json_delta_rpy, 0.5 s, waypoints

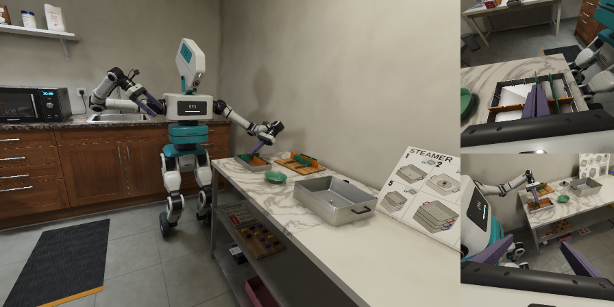R 314 -248 320, 19 73 -66, 89 -41 -20, 128. L 475 280 66, 0 -76 -64, -100 1 0, 2. Base. Camera 1523 -412 466, -84 44 -31, 45 89 5

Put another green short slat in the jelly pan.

{"left": {"position": {"x": 0.1, "y": 0.0, "z": -19.8}, "rotation": {"roll": 0.0, "pitch": -0.1, "yaw": 0.0}, "grip": 0.00}}
